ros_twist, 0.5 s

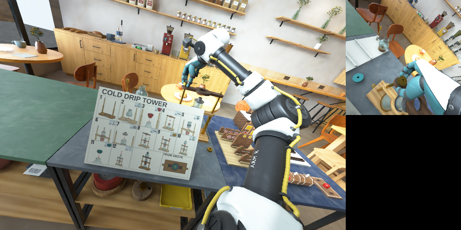R 426 -651 1069, 0 1 -100, 76 -65 0, 32, tips 15 23 124, 24 70 125, 6 70 125, -10 41 66, -22 40 59. Base. Head -57 23. Camera 178 -84 1239, 37 -77 -51, -81 -54 23

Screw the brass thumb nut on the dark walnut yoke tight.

twist: {linear: {x: 0.000, y: -0.001, z: 0.000}, angular: {x: 0.01, y: 0.01, z: 1.33}}
gripper: {position: 0.030}
thumb: {thumb_x: 0.000, thumb_y: 0.006, thumb_z: 0.000}
index: {index_x: 0.000, index_y: -0.003, index_z: 0.000}
middle: {middle_x: 0.000, middle_y: 0.000, middle_z: 0.000}
ring: {ring_x: 0.000, ring_y: 0.000, ring_z: 0.000}
little: {little_x: 0.002, little_y: -0.002, little_z: 0.001}
cmd_vel: {linear: {x: 0.000, y: 0.000}, angular: {z: 0.000}}
head: {pan: 0.00, tilt: 0.00}
